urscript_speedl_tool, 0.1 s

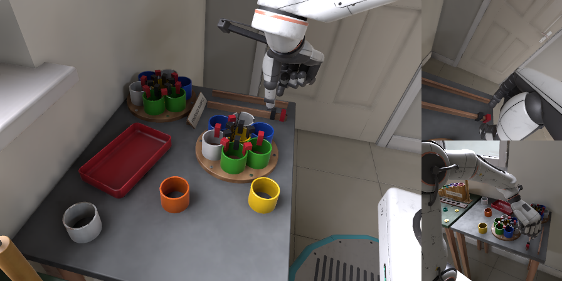R 182 409 626, 3 100 6, 52 -7 85, 22, tips 21 36 176, 22 98 178, 9 61 104, -14 57 92, -30 55 83. Base. Camera 493, 3 67 74, 100 -5 0

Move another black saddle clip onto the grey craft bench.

speedl(in_tool([-0.013, -0.112, -0.061, 0.05, -0.03, 0.69]), a=5)
rq_move(213)
set_thumb([0.000, 0.000, 0.000])
set_index([0.000, 0.000, 0.000])
set_middle([0.000, 0.000, 0.000])
set_ring([0.000, 0.000, 0.000])
set_little([0.000, 0.000, 0.000])
set_base([0.000, 0.000, 0.00])
